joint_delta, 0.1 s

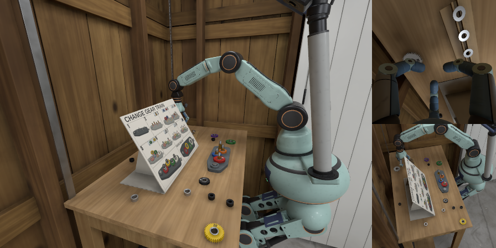R joints 9 33 72 2 65 -141, 569 -85 76, -1 1 -100, -67 74 1, 40, tips 0 -28 133, 25 14 132, -25 14 132. Torso joints 155. Base. Camera 154 897 404, 33 -90 -29, -94 -34 -2

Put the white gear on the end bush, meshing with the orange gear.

R498590341498563570499t500500500i499500500m500500500 B500500500
